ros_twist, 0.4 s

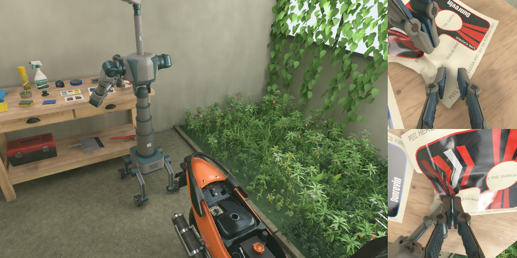R 552 6 378, -7 -3 -100, 32 -95 0, 1. L 496 4 339, 61 -49 -62, -63 -78 0, 21. Base. Camera -1956 770 1332, 72 -48 -51, -54 -84 4

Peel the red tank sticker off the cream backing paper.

right_twist: {linear: {x: 0.001, y: 0.000, z: 0.002}, angular: {x: 0.00, y: 0.00, z: 0.00}}
right_gripper: {position: 0.000}
left_twist: {linear: {x: 0.000, y: 0.000, z: 0.000}, angular: {x: 0.00, y: 0.00, z: 0.00}}
left_gripper: {position: 0.020}
cmd_vel: {linear: {x: 0.000, y: 0.000}, angular: {z: 0.000}}
